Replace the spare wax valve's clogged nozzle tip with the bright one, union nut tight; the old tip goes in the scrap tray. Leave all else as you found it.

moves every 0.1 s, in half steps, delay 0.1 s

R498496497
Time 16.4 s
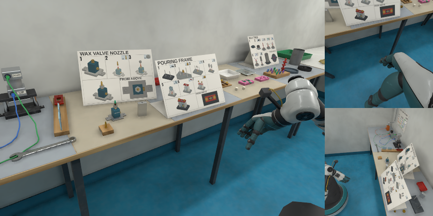C528 R582609407451586489515521597096t515488623i521606624m504606625r487607622l472604602e669599407

Rm500498500
Ri498500500m500481499r500489501l500498501
Ri496500500m500456485r500458494l502476507
Ri495500500m502445462r502437467l506446496
Rm502459456r503449447l507439468
Ri498500500m502482469r502477457l505461455
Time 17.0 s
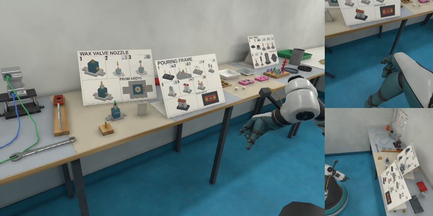C528 R582609407451586489515521597073t515488623i516605624m505548591r489543591l477550598e669599407

Rl501489465
Rm500499494r500500496l500500486
Rm500500495r500500498l501500497
R499494496r500500498l501500498
R499484496r500500498e508482497
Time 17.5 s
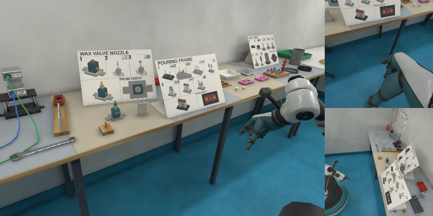C528 R582609407451586489515521597072t515488623i515605624m506543574r490540569l479538563e669599407

R499470496r500500498l500500498e507474495
R498458497r500500498e506466491
R499452496l500500499e505462489
R498444497501500502500l500501499e500460490
R498442497r500501499e497462495
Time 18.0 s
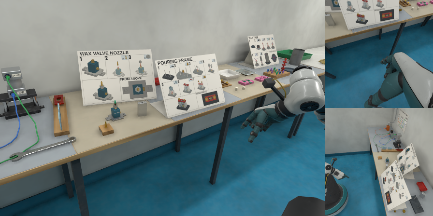C528 R582599407450586490515521597072t515488623i515605624m506543574r490539567l479538560e668592406

R498450497e498466494
R498456497e500466493
R498460497e503466490
R498460497e503464490
R498458497e506462491
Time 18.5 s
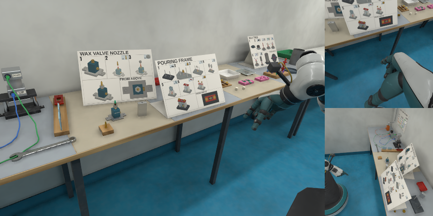C528 R582588407450586490515521597072t515488623i515605624m506543574r490540566l479539560e666584404

R499458498e506460491
R498458497e504462492
R498460497e504464492
R498460497e504462492
R499460498e507460493
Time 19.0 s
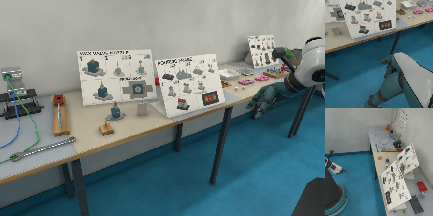C528 R582578407450586490515520597072t515488623i515605624m506543574r490540566l479539560e665576403

R499460498e505462494
R498464497e505464494
R498466497e507464493
R496466498e507464493
R496464498e505462494
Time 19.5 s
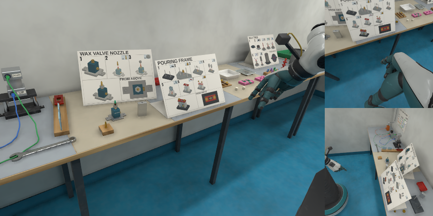C528 R582569407450586490515521597072t515488623i515605624m506543574r490540566l479539560e665568401

R499460498499500498500e504460495
R499460498e507458495
R498458497e507456495
R496462498e511456492
R498470497e517458490
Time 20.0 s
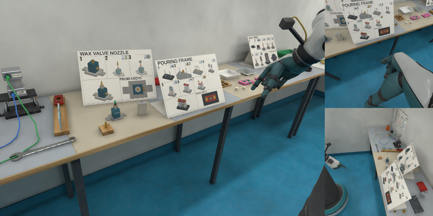C528 R582560407450586489515521597072t515488623i515605624m506543574r490540566l479539560e665559400

R498480497e517470493
R498492497
hold
hold
R497494500
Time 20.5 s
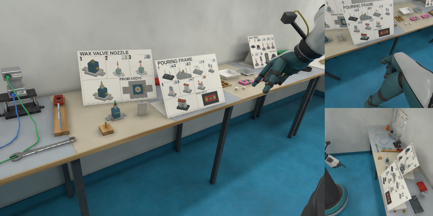C528 R582558407450586489515521597072t515488623i515605624m506543574r490540566l479539560e666556399

hold
hold
R497496495
R494496495500500503500
R490498490496500505500
R487498485494500509500
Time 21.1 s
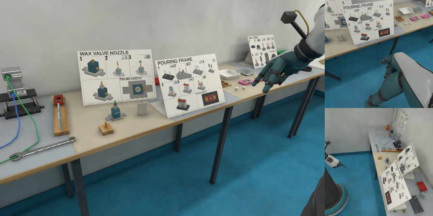C528 R582558407449586489515522596072t515488623i515605624m506543574r490540566l479539560e666556399

R481498479490502514500
R478498476486502518500
R474498470481502521500
R473498465477502523500
R468496459472504527500
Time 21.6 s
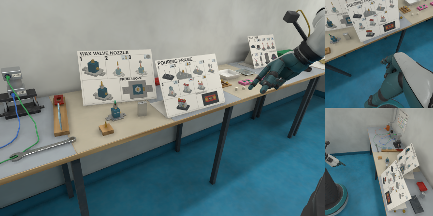C528 R577558401438576480512535593072t515488623i515606624m506543574r490540566l479539560e667558397

R469494453466506529500
R467488447462506532500
R468484444457508533500
R468480442448510534500
R469474439439512536500
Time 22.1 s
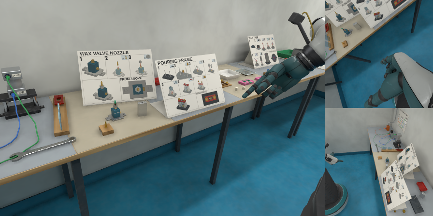C528 R568555388419547465504565576072t515488623i515606624m506543574r490540566l479539560e671559394

R473468441433514533500
R477462443427516532500
R480456448420520530500
R484450453412520528500
R486446463405520526500
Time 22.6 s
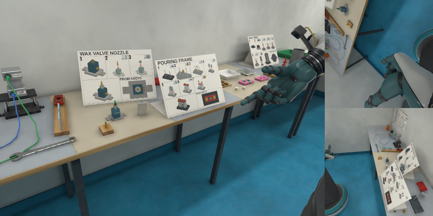C528 R563545374407498464489596524072t515488623i515606624m506543574r490540566l479539560e677561390

R490444475400522525500
R494442487395524521500
R497444500390524517500
R499446516385522518500
R500450532383522519500
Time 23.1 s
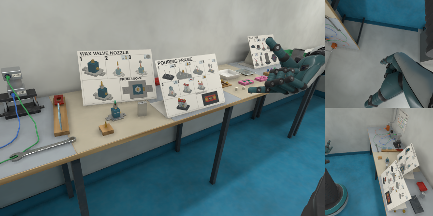C528 R562530372407464505468576444072t515488623i515606624m506543574r490540566l479539560e683560385

R503452549387522521500
R505450570393524525500
R508452595402528531500
R512456617411534536500
R518470632422538536500
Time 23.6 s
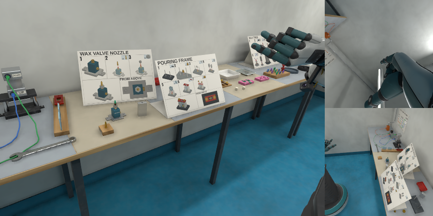C528 R565518392421474555444494417072t515488623i515606624m506543574r490540566l479539560e686562380

R524488637433542530500
R528512637439542524500
R528534630441540520500
R527556618440538513500e465546471
R525574605441536507500e465538475
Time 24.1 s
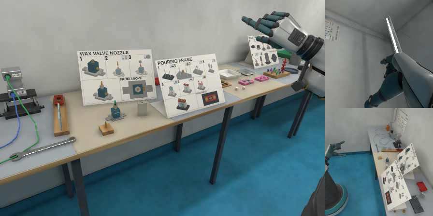C528 R574522427449501586430441459072t515488623i515606624m506543574r490540566l479539560e680572374

R521586585442530502500
R517598569443526499500
R511604554443520496500
R505606535447516494500
R499602520450510491500
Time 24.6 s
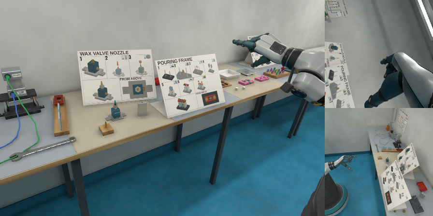C528 R580545445466541585427432504072t515488623i515606624m506543574r490540566l479539560e674578370

R496596505453506489500
R495592496456504490500
R492584489459500490500
R490572483463498492500
R489562478467496492500
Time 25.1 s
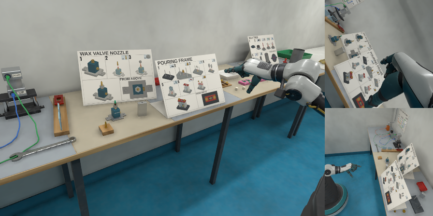C528 R580571446475574563423446533072t515488623i515606624m506543574r490540566l479539560e667584366

R491552477473496492500
R491542477478496493500
R491534480482496496500
R491522484486496498500
R495514489492498499500
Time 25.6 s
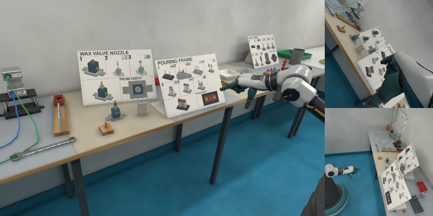C528 R578586440478588542419459542072t515488623i515606624m506543574r490540566l479539560e663586364

hold
R498500497497500500500
hold
hold
hold
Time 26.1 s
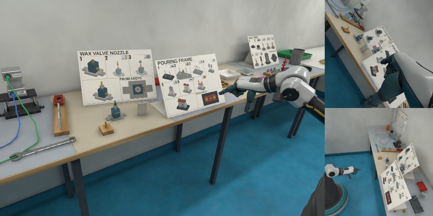C528 R577587439478589539418461543072t515488623i515606624m506543574r490540566l479539560e662586364

hold
hold
R498496497
R498494497
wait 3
B501499501
B506497506
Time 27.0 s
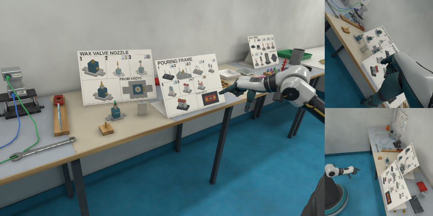C528 R577587439478589539418461543072t515488623i515606624m506543574r490540566l479539560e662586364

B513493513
B520488521
R493504507 B527484528
B534481535
B540479540
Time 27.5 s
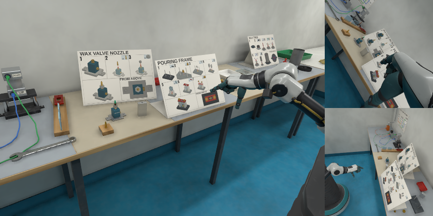C528 R565587447475589537416461537072t515488623i515606624m506543574r490540566l479539560e653586381

B545476545
B549474549
B552472553
B554472554
B555472554
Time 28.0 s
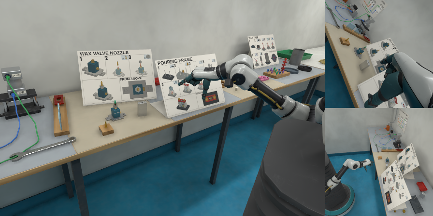C528 R531587463469589532411461522072t515488623i515606624m506543574r490540566l479539560e628586414

B554472554
B553472554
B550474551
B547475547
B542477542
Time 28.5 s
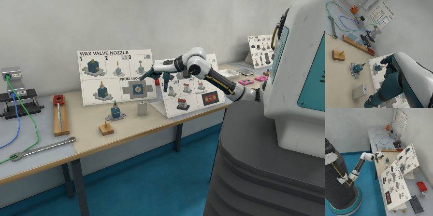C528 R490587474464590526408461505072t515488623i515606624m506543574r490540566l479539560e596586443

B536480537
B530484531
B524487524
B517490517
B509495509
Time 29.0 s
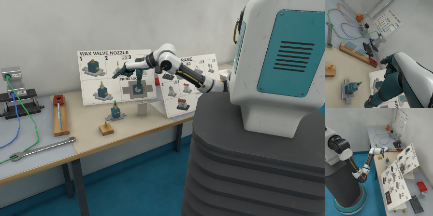C528 R465587477461590522408461494072t515488623i515606624m506543574r490540566l479539560e576586457

hold
hold
hold
hold
hold
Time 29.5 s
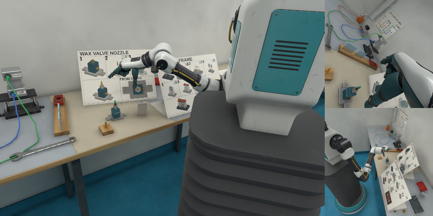C528 R463586476461589521408461493072t515488623i515606624m506543574r490540566l479539560e575586458

R492508503497500495500t500505501i500495501
R487520506495500489500t500512501i500489501
R478536511491498480500t500513501i500486501
R472548515486498473500t500513500i500486500
R465556520484498467500t500512500i500487500
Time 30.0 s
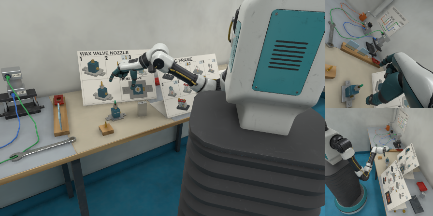C528 R460592479469594516405470494053t515500624i516592625m506543574r490540566l479539560e567586458

R465560523483500466500t500513500i500487500
R465560520482500468500t500513500i500488500
R471558518485498472500t500510500i500495500
R479552512489498478500t500502500i500496500
R487544506495500486500t500502500
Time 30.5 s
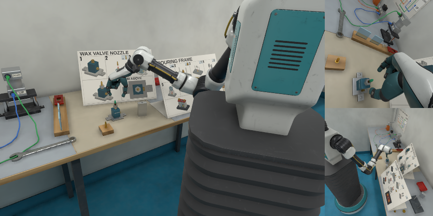C528 R453609484496600502400496495027t515518624i516576625m506543574r490540566l479539560e549583457

R496530501498500494500t500499500i500499500
R499518498t501512498i501488498m500500499r500500498l500500499
R502506499t500502500i499499500m500500501r500500499
Rt501513498i501489498m500500499r500500499
Rt499496501i499505501m500500501r500500501l501500500
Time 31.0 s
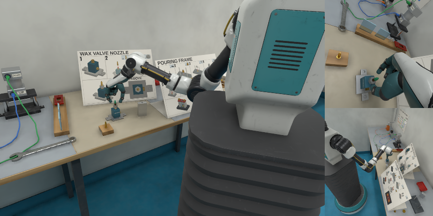C528 R452615484500600500400500495018t516523624i516570625m506543574r490540565l478539559e547583456

hold
hold
hold
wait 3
R503496498
hold
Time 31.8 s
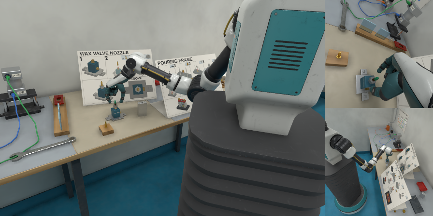C528 R452615484500600500400500495023t515520625i515573625m506543574r490540566l479539559e547583456

hold
hold
R500498497500506500500t500507499i500495499
R499502498500514500500t502524494i502479494m500500498r500500498l500500499
R498506497500524500500t501507499i501495499m500500499r500500499l500500501
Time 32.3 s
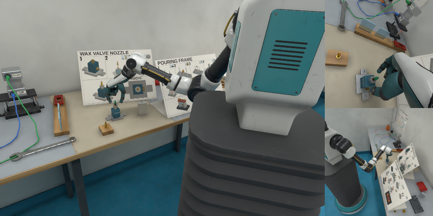C528 R452615484500600500400500500011t515528623i516566624m506543574r490540566l479539559e547584455

R496508498500530500500t502521493i503481494m500500498r500500498l500500499
R496510498500532500500t499490503i498508503m500500501r500500501l500500501
R497510500501534502500i498508503
R497514500501534502500t499486504i498513504
R499516498500532500500t499494501i499505501
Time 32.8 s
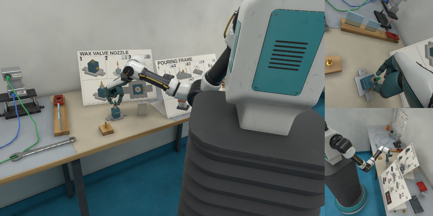C528 R451619485500600500404500527013t515527624i515567625m506543574r490540566l479539560e546587448

R500514497502524499500t500499500i500501500
R500508497502516499500
R502502499501510502500
hold
R502498496500500500500
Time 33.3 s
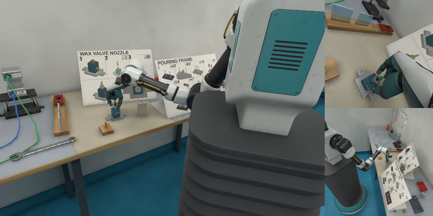C528 R451621485499600500408500540015t515526624i515568625m506543574r490540566l479539560e546588444

hold
hold
Rt500505500i500495500
hold
Rt500505500i500495500
Rt500505500i500494500
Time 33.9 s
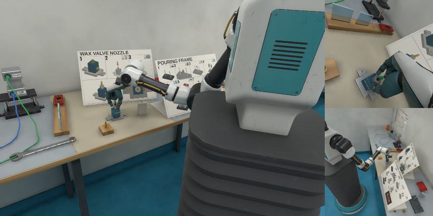C528 R451621485500600500408500540009t515529625i515564626m506543574r490540566l479539560e545588444

Rt500499500i500495500
Ri500494500
Rt501515495i502486495m500500499r500500499l500500499
R502498499t503530489i505473487m500500497r500500497l501500497
Rt505540481i508464478
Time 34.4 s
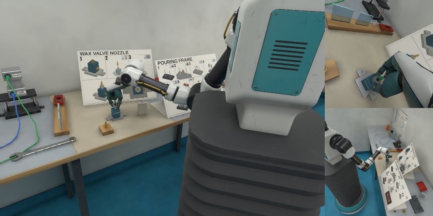C528 R451621485500600500408500540006t515530624i516559626m506543573r490540565l478539559e545588444

Ri507465480m500500497r500500497
R502496499500490500500m500500497r500500497l501500497
R502496499500472500500m500500497
R502496499500456500500i507465480m500500497r500500497
R502496499500450500500m500500497r500501497l500500498
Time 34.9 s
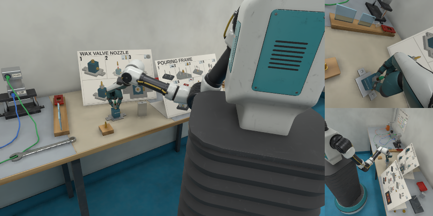C528 R451621485500600500405500532004t515532624i516559625m506544569r490540561l479539555e546587446

R502496499500436500500
R502496499500414500500m500500497r500501498l500501498
R500496500500398500500
R500496500500390500500m500501497r499501498
R500496500498392501500l500501499
